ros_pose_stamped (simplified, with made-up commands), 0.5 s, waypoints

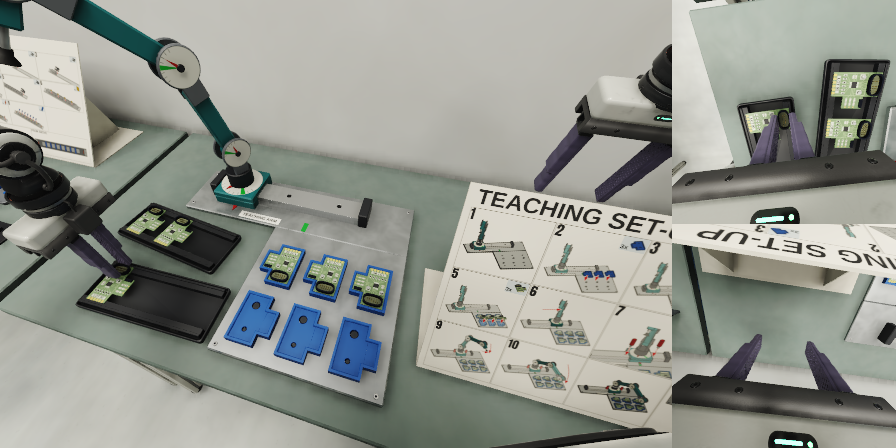R 442 -423 200, 18 -8 -98, 40 92 0, 78. L 503 368 34, 0 0 -100, 93 -38 0, 20. Base. Head -7 49. Camera 147 -10 504, 65 -8 -75, -13 -99 0
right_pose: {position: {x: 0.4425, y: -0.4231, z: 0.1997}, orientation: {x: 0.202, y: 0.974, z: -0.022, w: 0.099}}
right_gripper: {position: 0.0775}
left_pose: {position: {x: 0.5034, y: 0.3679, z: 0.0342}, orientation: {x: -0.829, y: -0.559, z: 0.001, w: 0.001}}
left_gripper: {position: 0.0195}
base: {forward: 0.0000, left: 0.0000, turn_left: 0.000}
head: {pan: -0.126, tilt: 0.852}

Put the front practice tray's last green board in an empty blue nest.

right_pose: {position: {x: 0.4429, y: -0.4223, z: 0.1984}, orientation: {x: 0.202, y: 0.974, z: -0.022, w: 0.100}}
left_pose: {position: {x: 0.4947, y: 0.3388, z: 0.0592}, orientation: {x: -0.832, y: -0.555, z: 0.002, w: 0.000}}
left_gripper: {position: 0.0000}
base: {forward: -0.0002, left: -0.0002, turn_left: 0.000}
head: {pan: -0.128, tilt: 0.850}
